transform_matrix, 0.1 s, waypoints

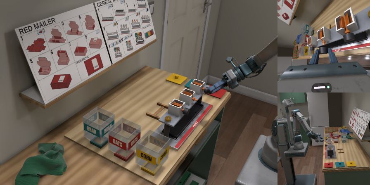R 429 -108 221, 60 56 -58, 4 -74 -68, 31. Base. Camera 52 1110 967, 46 -71 -54, -82 -56 4
matrix: 0.802 0.039 0.596 0.429 -0.381 -0.735 0.561 -0.108 0.460 -0.677 -0.575 0.221; gripper: 0.031
base: 0.000 0.000 0.000

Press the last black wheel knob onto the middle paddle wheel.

matrix: 0.802 0.021 0.597 0.435 -0.409 -0.710 0.573 -0.101 0.436 -0.704 -0.561 0.208; gripper: 0.021
